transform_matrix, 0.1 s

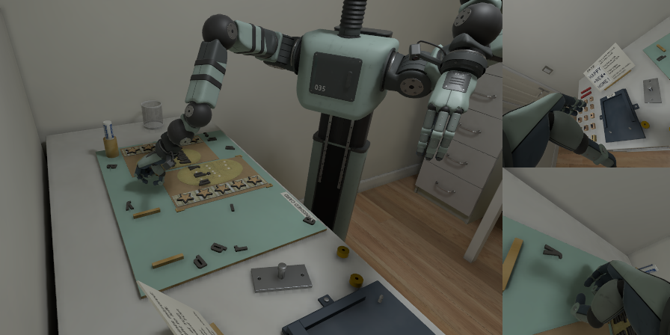R 555 -353 35, -1 -1 -100, 33 -94 1, 8, tips 15 25 90, 15 54 91, 5 37 62, -8 34 56. L 504 296 346, 0 0 -100, -100 0 0, 81, tips 13 10 103, 18 -89 104, 3 -89 105, -11 -90 102. Base. Camera 1115 298 584, -75 -43 -50, -52 85 5
right matrix: 0.945 0.328 -0.007 0.555 0.328 -0.945 -0.008 -0.353 -0.010 0.005 -1.000 0.035; gripper: 0.008; thumb: 0.015 0.025 0.090; index: 0.015 0.054 0.091; middle: 0.005 0.037 0.062; ring: -0.008 0.034 0.056
left matrix: 0.000 -1.000 -0.002 0.504 -1.000 0.000 -0.001 0.296 0.001 0.002 -1.000 0.346; gripper: 0.081; thumb: 0.013 0.010 0.103; index: 0.018 -0.089 0.104; middle: 0.003 -0.089 0.105; ring: -0.011 -0.090 0.102
base: 0.000 0.000 0.000

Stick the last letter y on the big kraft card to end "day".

right matrix: 0.837 0.547 -0.004 0.596 0.547 -0.837 -0.002 -0.359 -0.004 -0.001 -1.000 0.033
left matrix: 0.000 -1.000 -0.002 0.504 -1.000 0.000 0.000 0.296 0.000 0.002 -1.000 0.346
